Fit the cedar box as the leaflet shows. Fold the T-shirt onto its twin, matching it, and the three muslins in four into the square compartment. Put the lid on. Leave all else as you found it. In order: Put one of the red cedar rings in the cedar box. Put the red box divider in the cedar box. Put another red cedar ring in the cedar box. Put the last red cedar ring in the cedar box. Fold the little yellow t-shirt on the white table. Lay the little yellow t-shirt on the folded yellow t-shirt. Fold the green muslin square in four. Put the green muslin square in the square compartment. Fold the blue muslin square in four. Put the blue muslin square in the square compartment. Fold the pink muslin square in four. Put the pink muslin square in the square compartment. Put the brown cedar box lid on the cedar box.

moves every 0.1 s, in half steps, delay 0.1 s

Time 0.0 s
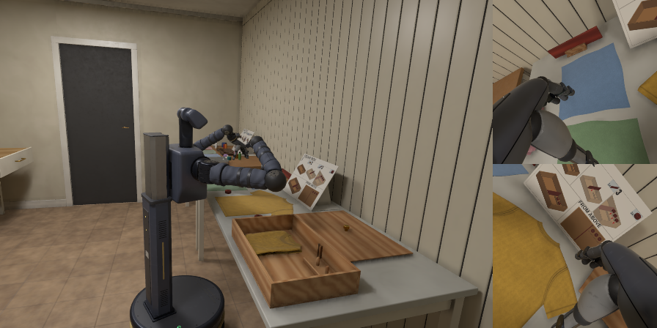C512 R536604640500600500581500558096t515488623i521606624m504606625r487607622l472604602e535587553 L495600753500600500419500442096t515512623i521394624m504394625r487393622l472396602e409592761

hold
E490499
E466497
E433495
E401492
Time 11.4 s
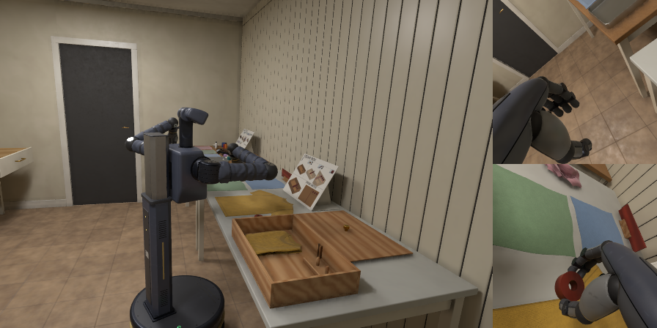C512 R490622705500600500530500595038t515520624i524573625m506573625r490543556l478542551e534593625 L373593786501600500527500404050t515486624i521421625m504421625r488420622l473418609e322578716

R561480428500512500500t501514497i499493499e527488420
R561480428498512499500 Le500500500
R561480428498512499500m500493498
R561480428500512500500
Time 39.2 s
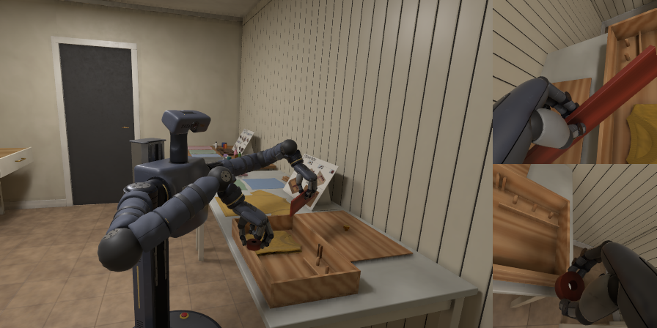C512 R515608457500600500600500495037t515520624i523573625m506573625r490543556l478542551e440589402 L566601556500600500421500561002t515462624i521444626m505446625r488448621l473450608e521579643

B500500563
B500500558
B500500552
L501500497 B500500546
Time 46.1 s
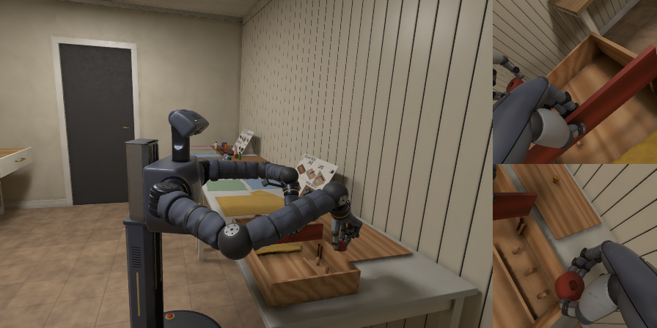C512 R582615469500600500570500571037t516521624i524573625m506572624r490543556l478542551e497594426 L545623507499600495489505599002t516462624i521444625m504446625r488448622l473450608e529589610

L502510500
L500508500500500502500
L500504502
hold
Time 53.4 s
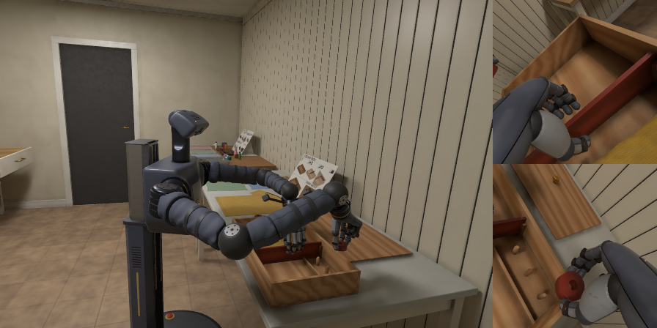C512 R582615469500600500570500571038t516520624i524573626m506573625r490543556l478542551e497594426 L546636507496600494490506599048t515484624i521422626m504422626r488422622l472419610e528596611

L499432504500498500500e502460502
L496430513500494500500e500460510
Re500502500 L492438534500486500500e494460534
L488448555502476500500
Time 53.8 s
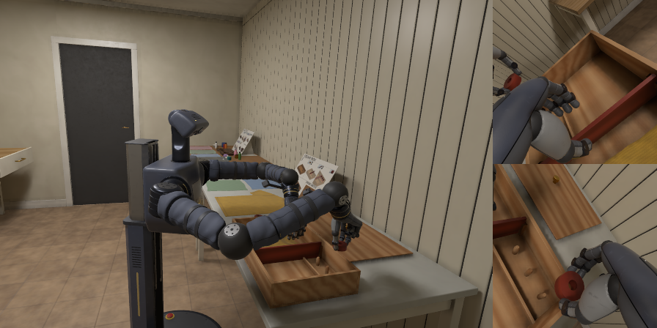C512 R582615469500600500570500571038t516520624i524573626m506573625r490543556l478542551e497594426 L545622510497600494484506599050t515486624i521421626m504421626r488420622l472418610e528587614

L484468570502470500500
L483484576502468502500
L484494578502468502500
L484498578504468499500
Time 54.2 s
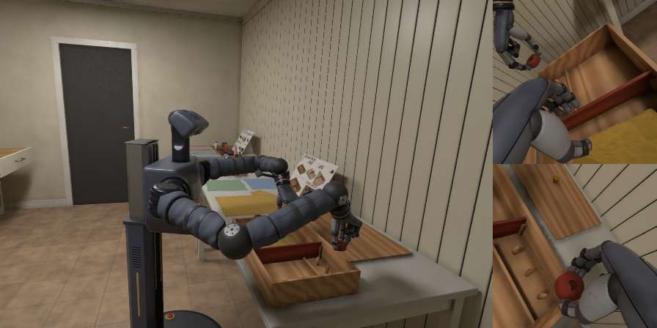C512 R582615469500600500570500571038t516520624i524573626m506573625r490543556l478542551e497594427 L541617527498600494461504592050t515486624i521421626m504421626r488420622l472418610e522583630

L482498579504468499500
L482498579502468502500e457484565
Re500494498 L484496578502468502500e456488559
L483496576504468501500e455492557
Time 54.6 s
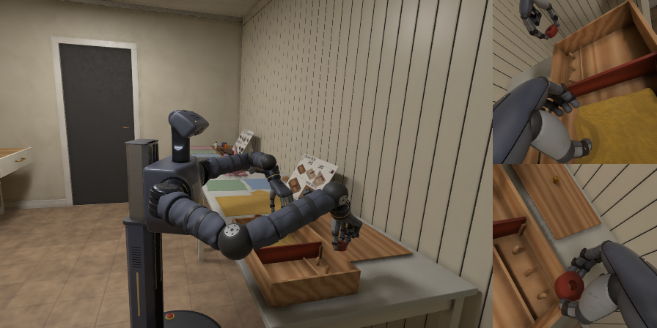C512 R582615469500600500570500571038t516520624i524573626m506573625r490543556l478542551e497595427 L538617542499600496442503581050t515486624i521421626m504421626r488420622l472418610e515581642

L483496576504468501500
L484498578504468499500
L482498579504468499500
L482498579502468502500
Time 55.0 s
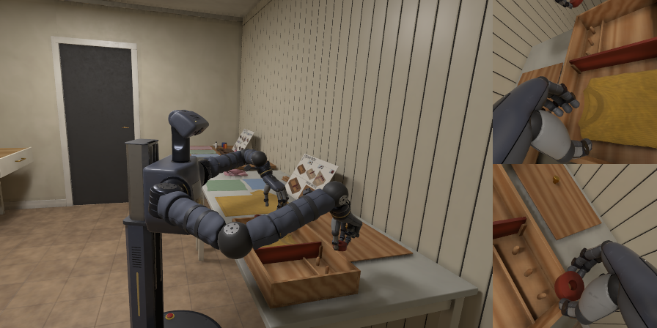C512 R582615469500600500570500571038t516520624i524573626m506573625r490543556l478542551e497594426 L534616562500600498422501562050t515486624i521421626m504421626r488420622l472418610e501580657

L484506578502468502500
L484516578504470501500
L487528572502476502500
L489538561502482500500
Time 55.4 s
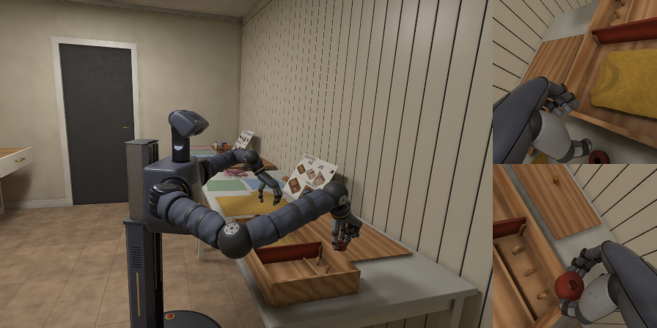C512 R582615469500600500570500571038t516520624i524573626m506573625r490543556l478542551e497594426 L531618577500600499410500545050t515486624i521421626m504421626r488420622l472418610e490582665

L491546552502486500500
L494546544500488500500
L498536533500492500500
L500524522500494502500
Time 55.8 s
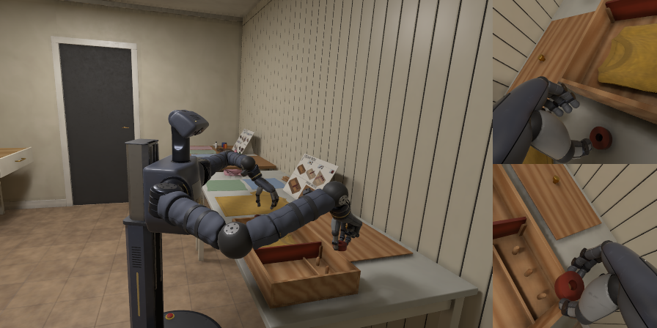C512 R582615469500600500570500571038t516520624i524573626m506573625r490543556l478542551e497594426 L529629589500600500406500534050t515486624i521421626m504421626r488420622l472418610e475587672

L500512512
hold
hold
hold
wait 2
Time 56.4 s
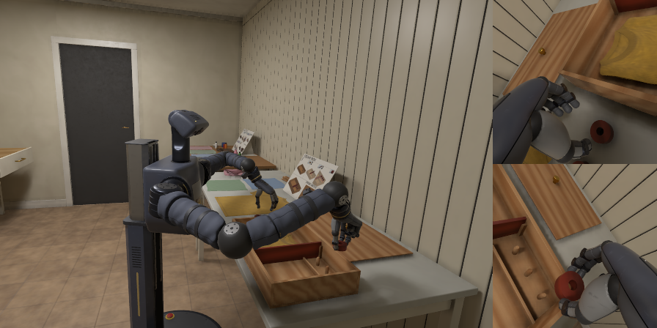C512 R582615469500600500570500571038t516520624i524573626m506573625r490543556l478542551e496594426 L529630590499600500406499533050t515486624i521421626m504421626r488420622l472418610e473587673

Lt500503501i501496501m500498500r500501500
Lt500511501i501488501m500491500r500515494l501505500
Lt500520500i502479500m501482501r501534477l504526492
Lt500522498i502480498m502478500r502536458l507542472
Lt500516497m502482499r503521456l505534456
Li501495498r501507472l502515462
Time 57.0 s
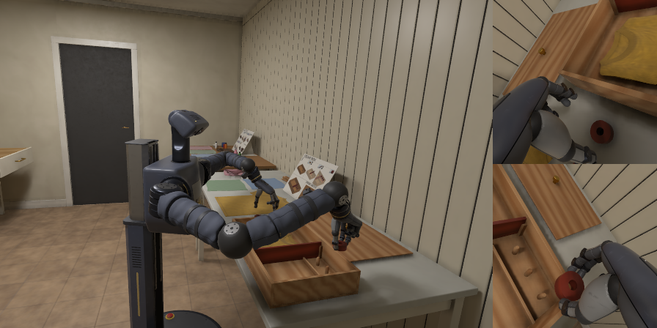C512 R582615469500600500570500571038t516520624i524573626m506573625r490543556l478542551e496594426 L529630590499600500406499533089t515505625i523399626m505403627r489454597l476447600e473587673

Lr500501490l500502481
Lt500501500r500500498l501500495
Lr500499496l501499496
hold
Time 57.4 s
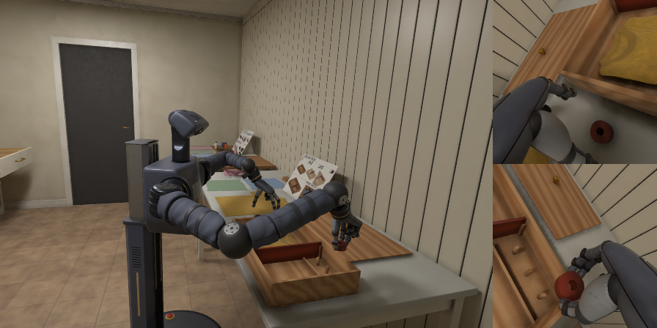C512 R582615469500600500570500571038t516520624i524573626m506573625r490543556l478542551e497594426 L529630590499600500406499533096t515513623i523399626m506394625r490460570l479462563e473587673

Lr500500498
L500502500500502500500t500493502i500505500m500508500r500500499
Rt499509499i499495499 L498508500500506500500t500488502i500509500m500512500
L496514501500512498500t500489501m500512500
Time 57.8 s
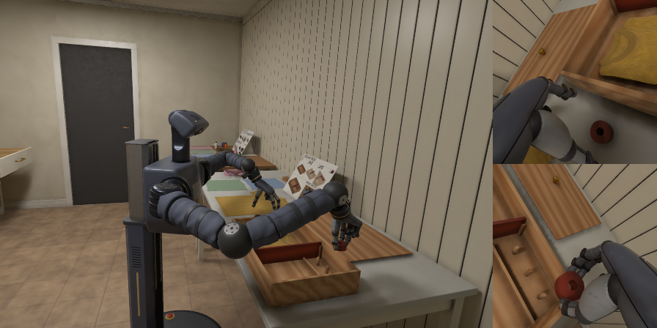C512 R582615469500600500570500571038t516520624i524573626m506573625r490543556l478542551e497594426 L529631590499600500406499534094t515509624i523403627m506398625r490460566l479461560e473587673

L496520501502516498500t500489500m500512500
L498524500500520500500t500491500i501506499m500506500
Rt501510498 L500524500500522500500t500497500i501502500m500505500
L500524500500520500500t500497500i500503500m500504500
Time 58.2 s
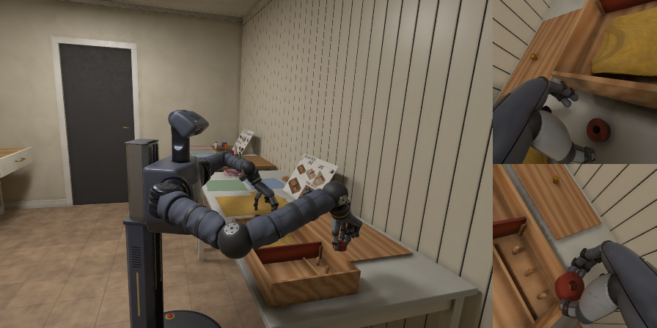C512 R582615469500600500570500571038t515520625i524573626m506573625r490543556l478542551e497594426 L529635590500600500410500545071t515496625i523409626m506411625r490460566l479461559e470588674

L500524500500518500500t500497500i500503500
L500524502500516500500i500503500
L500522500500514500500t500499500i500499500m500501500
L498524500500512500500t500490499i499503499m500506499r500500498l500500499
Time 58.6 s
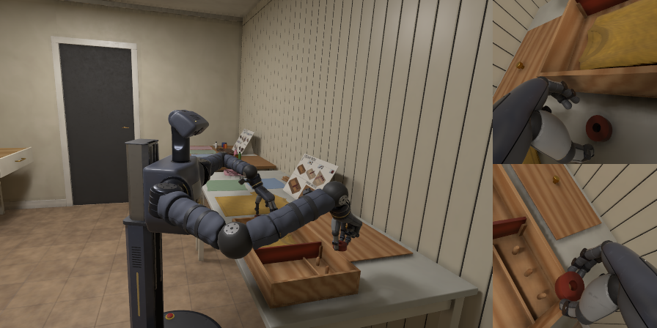C512 R582615469500600500570500571037t515520624i524573626m506573625r490543556l478542551e497594426 L529641590500600500419500558063t515492625i524414626m506415625r490460566l479461559e468589674

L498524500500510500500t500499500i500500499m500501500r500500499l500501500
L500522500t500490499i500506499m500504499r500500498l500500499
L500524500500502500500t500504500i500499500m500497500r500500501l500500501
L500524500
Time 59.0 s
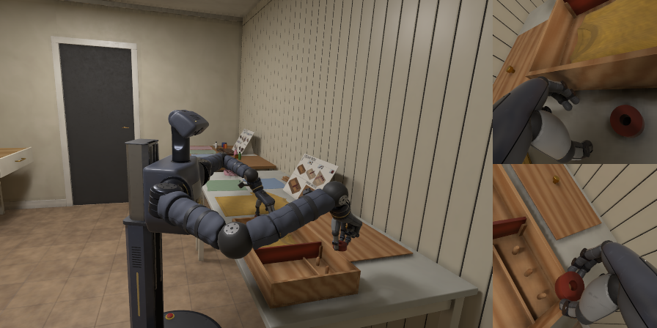C512 R582615469500600500570500571037t515520624i524573626m506573625r490543556l478542551e496594426 L528645590500600500422500563056t515487625i524416625m506418625r490460565l479461559e468590674

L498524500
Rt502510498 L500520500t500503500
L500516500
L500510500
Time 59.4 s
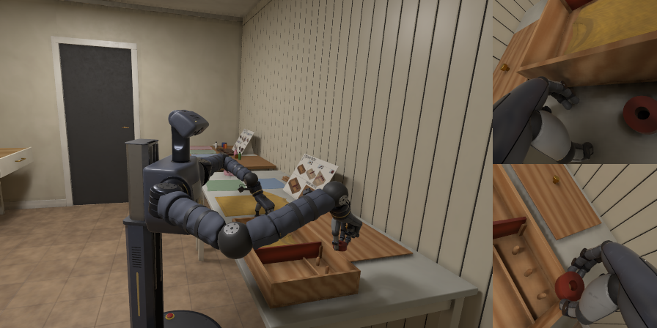C512 R582615469500600500570500571037t516520624i524573626m506573625r490543556l478542551e496594426 L528651590500600500422500563061t515491624i523415625m506415625r490460566l478461560e469591674

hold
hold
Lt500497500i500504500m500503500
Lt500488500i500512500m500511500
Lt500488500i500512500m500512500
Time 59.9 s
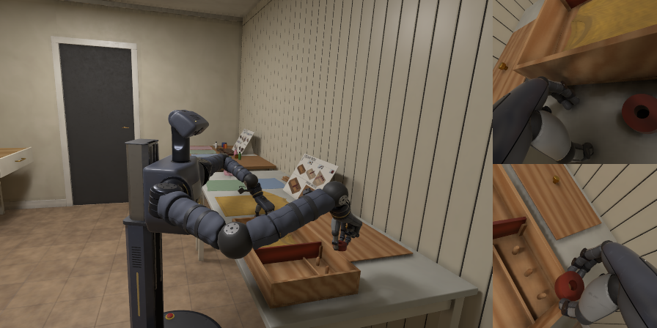C512 R582615469500600500570500571037t516520624i524573626m506573625r490543556l478542551e496594426 L529652590500600500422500563058t515490624i523417625m506417625r490460566l478461560e469591674

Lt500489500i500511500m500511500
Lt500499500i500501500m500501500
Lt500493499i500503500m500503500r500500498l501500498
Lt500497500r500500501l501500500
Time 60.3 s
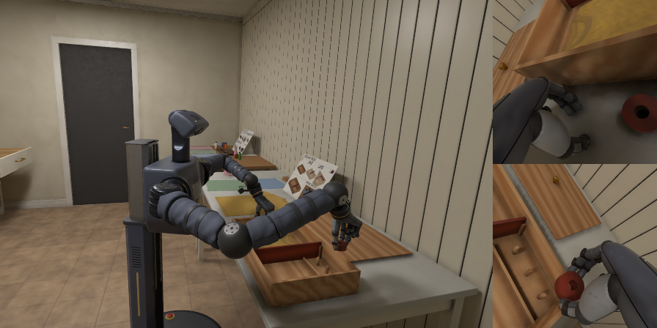C512 R582615469500600500570500571037t516520624i524573626m506573625r490543556l478542551e497594426 L529652590500600500422500563036t515479624i523427625m506428625r490460566l479461559e469591674

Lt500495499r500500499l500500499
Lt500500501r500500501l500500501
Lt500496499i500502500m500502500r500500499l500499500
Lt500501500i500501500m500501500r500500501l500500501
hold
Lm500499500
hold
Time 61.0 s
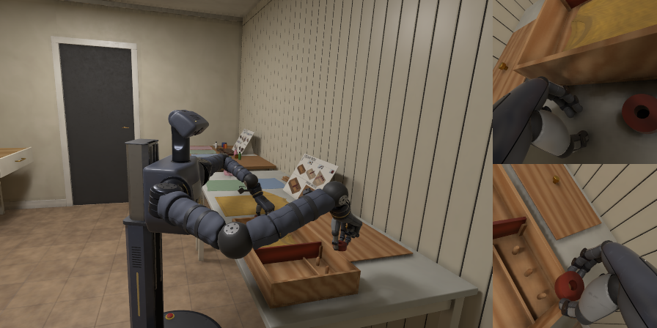C512 R582615469500600500570500571037t516520624i524573626m506573625r490543556l478542551e497594426 L529652590500600500422500563029t515475624i523431625m506431625r490460566l478461560e469591674

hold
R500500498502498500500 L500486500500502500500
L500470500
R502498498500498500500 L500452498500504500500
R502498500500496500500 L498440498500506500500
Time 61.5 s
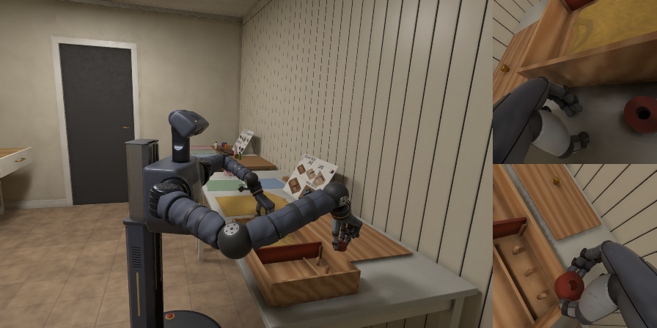C512 R582615469500600500569499572037t516520624i524573626m506573625r490543556l478542551e497594426 L529647590500600500423500564030t515476624i523431625m506430625r490460566l478461560e468590674

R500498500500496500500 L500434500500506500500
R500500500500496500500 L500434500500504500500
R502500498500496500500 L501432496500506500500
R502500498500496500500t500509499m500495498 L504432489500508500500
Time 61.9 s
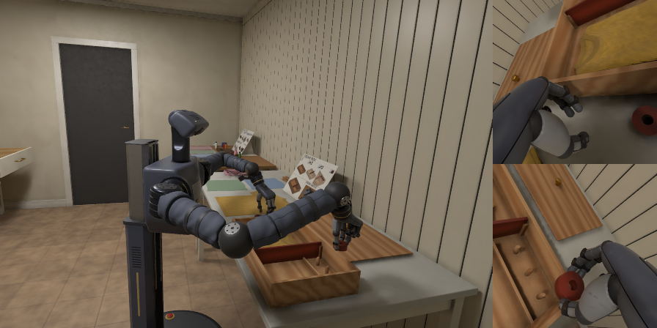C512 R582615469500600500567499574037t516520624i524573626m506573625r490543556l478542551e497594427 L528633590500600500426500567030t515476624i523431625m506430625r490460566l478461560e468588674

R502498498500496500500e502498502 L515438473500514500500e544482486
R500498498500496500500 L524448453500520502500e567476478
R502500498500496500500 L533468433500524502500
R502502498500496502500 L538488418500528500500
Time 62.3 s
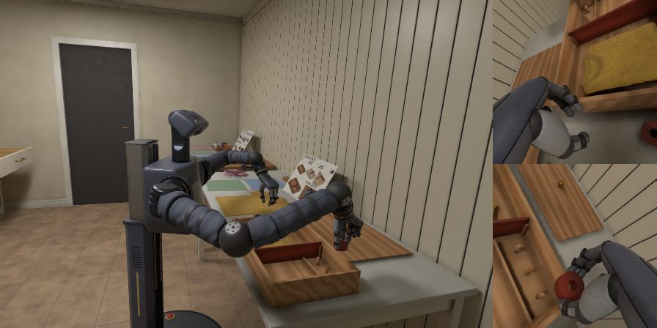C512 R582615468501600500565499576038t516520624i524573626m506572625r490543556l478542551e498593427 L532620583500600500435500576030t515476624i523431625m506430625r490460566l478461560e482584669

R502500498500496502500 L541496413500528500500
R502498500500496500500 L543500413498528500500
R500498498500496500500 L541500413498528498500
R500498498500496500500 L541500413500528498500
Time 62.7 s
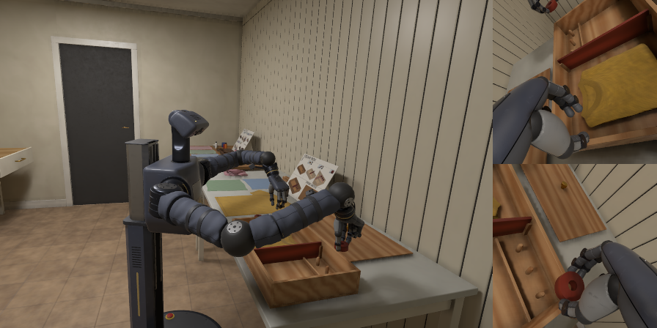C512 R583615468500600500563500578038t516520625i524573626m506572625r490543556l478542551e498593428 L540619566499600500451499587030t515476624i523431625m506430625r490460566l478461560e498583659

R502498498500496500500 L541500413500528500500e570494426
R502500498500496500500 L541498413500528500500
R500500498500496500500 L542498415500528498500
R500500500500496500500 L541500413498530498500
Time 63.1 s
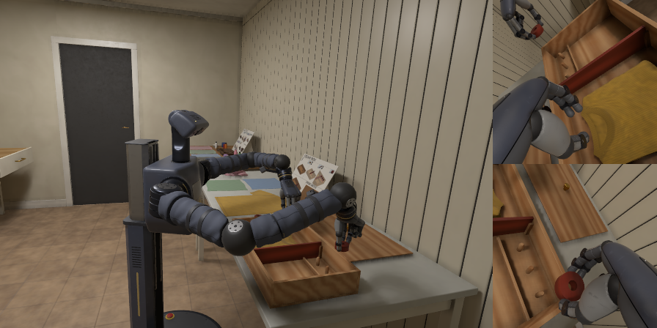C512 R583615467500600500560500580038t516520625i524573626m506572625r490543556l478542551e499593429 L551619544499600501473499596030t515476624i523431625m506430625r490460566l478461560e518582637

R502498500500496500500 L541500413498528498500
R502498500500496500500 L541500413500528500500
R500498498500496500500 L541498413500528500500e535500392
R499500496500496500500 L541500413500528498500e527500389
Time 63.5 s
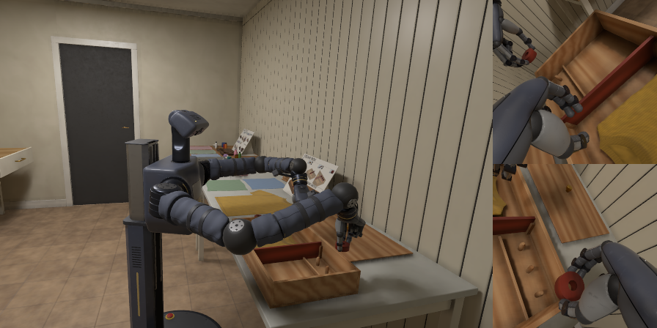C512 R583614467500600500558500582038t516520625i524573626m506572625r490543556l478542551e500593430 L559619527499600501493499600030t515476624i523431625m506430625r490460566l478461560e526584621

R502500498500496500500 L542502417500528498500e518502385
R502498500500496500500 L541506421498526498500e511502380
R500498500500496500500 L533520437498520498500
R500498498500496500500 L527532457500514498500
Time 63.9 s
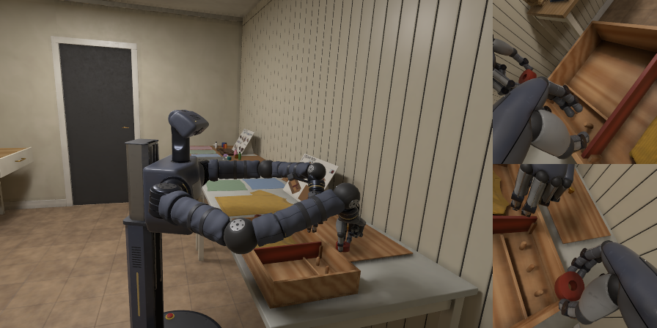C512 R583614467500600500555500584038t516520625i524573626m506572625r490543556l478542551e500592430 L568620508499600500515500599030t515476624i523431625m506430625r490460566l478461560e530584594

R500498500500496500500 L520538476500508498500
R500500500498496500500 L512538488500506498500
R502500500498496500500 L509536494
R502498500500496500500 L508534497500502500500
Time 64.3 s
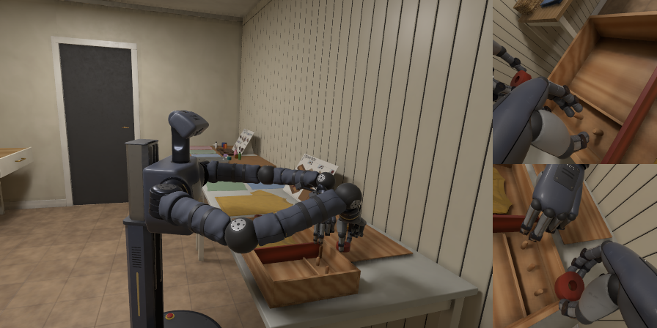C512 R583614466500600500552500585038t516520625i524573626m506572625r490543556l478542551e501592432 L573629501500600500523500597030t515476624i523431625m506430625r490460566l478461560e529589581

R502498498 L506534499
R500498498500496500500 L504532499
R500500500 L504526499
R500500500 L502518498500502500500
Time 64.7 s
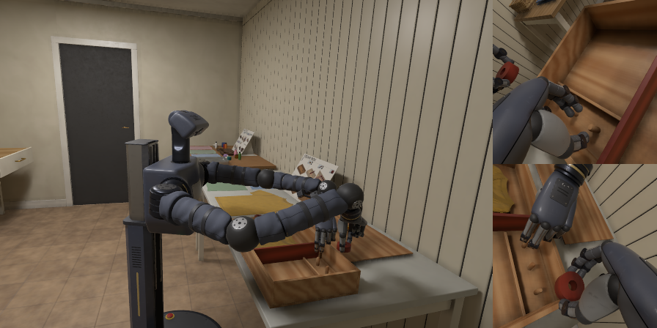C512 R584614466500600500549500587038t516520625i524573626m506572625r490543556l478542551e502592432 L574636500500600500524500597030t515476624i523431625m506430625r490460566l478461560e528593579

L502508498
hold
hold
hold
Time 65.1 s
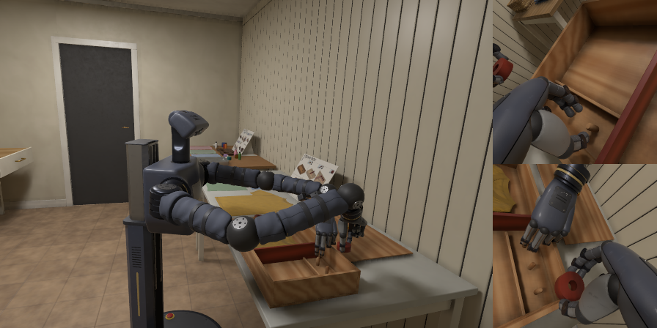C512 R584614466500600500549500587038t516520625i524573626m506572625r490543556l478542551e502592432 L574638500500600500525500597030t515476624i523431625m506430625r490460566l478461560e528593578

hold
R498502500500498498500 L500482502t500505500i500495500m500495500
R498504502e498502498 L500464500t500514500i500486500m500487500e503470504
R497508505499500496500e497506492 L498444500t500517500i500483500m500483500e503456504
R497510505497500496500 L495430507500498500500e503456508
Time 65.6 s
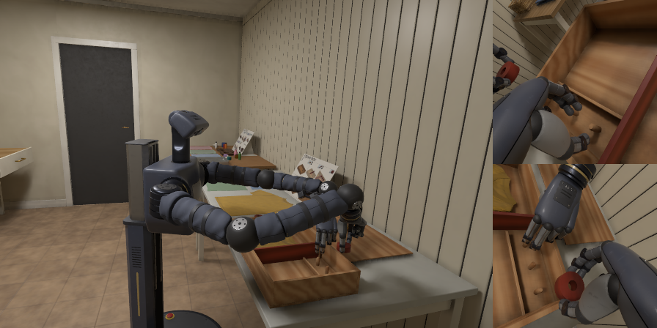C512 R584615466501600500549500587038t516520625i524573626m506572625r490543556l478542551e501592431 L574632500500600500525500597048t515484624i523422625m506422625r490460566l478461560e528588578

R496512503497500496500 L487430527500492500500e507468550
R497510505497498494500 L479440551500486500500
R496510509 L469464577500480500500
R495512507499500496500 L458488591500476500500
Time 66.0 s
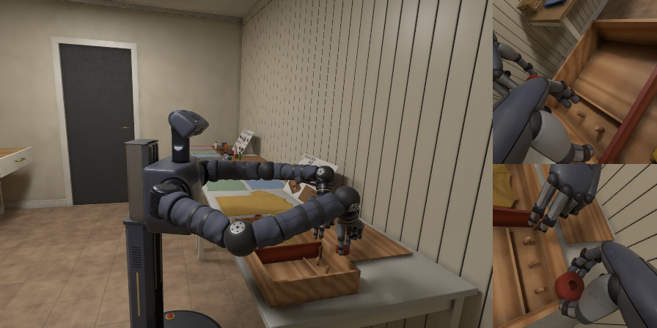C512 R583617467504600498548500588038t516520625i524573626m506572625r490543556l478542551e500594430 L572619506500600500519500598065t515493624i523413625m506413625r490460566l478461560e530583589

R497512505497500496500 L452500596500474500500
R497512505497498494500 L450502596500474502500e472496627
R497512505 L452502596500474502500e461492621
R495512505499500496500 L452502596500474502500e453494612
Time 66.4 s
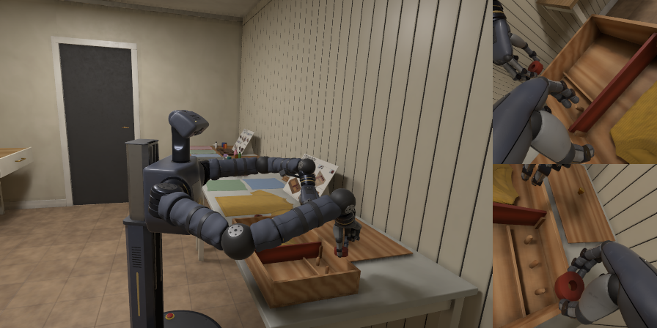C512 R583620468507600496547500588038t516520625i524573626m506572625r490543556l478542551e498596429 L562618527501600500499500600066t515493624i523413625m506413625r490460566l478461560e526582619

R497512505497500494500 L452502596500476502500e444496608
R496512503 L455500598500476500500
R496512503499498496500 L454500596500474500500
R497512505499498496500t499510498m500496499 L454502596500474502500
